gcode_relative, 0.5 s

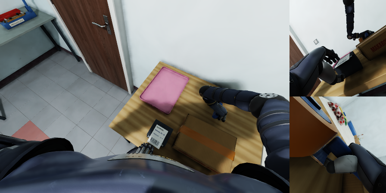R 424 -430 27, -40 -10 -91, -30 -92 24, 0, tips 72 36 79, 19 34 72, 6 49 73, -10 51 68, -13 28 74. L 167 -11 82, 69 -33 -64, -58 28 -77, 47, tips 15 -16 124, 21 -78 126, 4 -78 125, -13 -79 121, -28 -81 109. Base. Head 7 60. Camera 117 7 758, 49 6 -87, 12 -99 0

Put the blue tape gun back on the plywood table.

T1 G91 G1 X0.4 Y0.1 Z0.0
T1 M100 (thumb) -0.2 -14.1 22.8
T2 G91 G1 X0.0 Y0.0 Z0.0 A0.0 B0.0 C0.0 S47.3
